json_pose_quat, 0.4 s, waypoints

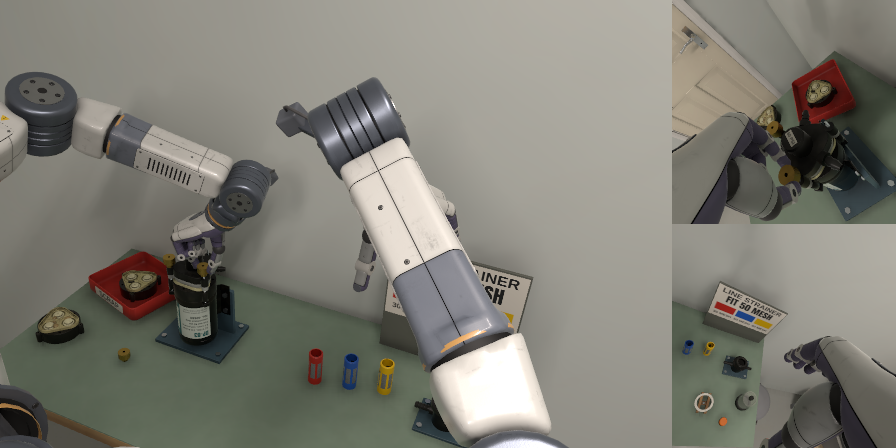R 514 -216 473, 0 0 -100, 100 0 0, 96, tips 15 -12 123, 21 106 124, 4 106 125, -13 107 122, -28 104 102. L 568 229 213, 0 0 -100, 27 -96 0, 7, tips 15 -32 124, 15 -63 125, 7 -45 63, -10 -43 56, -22 -42 51. Camera 13 -544 875, 66 55 -52, 67 -74 6
{"right": {"position": [0.514, -0.216, 0.473], "rotation": [0.000, 0.707, 0.707, 0.000], "gripper": 0.096, "thumb": [0.015, -0.012, 0.123], "index": [0.021, 0.106, 0.124], "middle": [0.004, 0.106, 0.125], "ring": [-0.013, 0.107, 0.122], "little": [-0.028, 0.104, 0.102]}, "left": {"position": [0.568, 0.229, 0.213], "rotation": [0.000, -0.990, -0.139, 0.000], "gripper": 0.007, "thumb": [0.015, -0.032, 0.124], "index": [0.015, -0.063, 0.125], "middle": [0.007, -0.045, 0.063], "ring": [-0.010, -0.043, 0.056], "little": [-0.022, -0.042, 0.051]}}

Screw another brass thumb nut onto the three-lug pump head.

{"right": {"position": [0.514, -0.216, 0.474]}, "left": {"position": [0.568, 0.229, 0.207], "gripper": 0.000, "thumb": [0.017, -0.049, 0.118], "index": [0.018, -0.046, 0.119], "ring": [-0.010, -0.043, 0.055], "little": [-0.021, -0.041, 0.051]}}
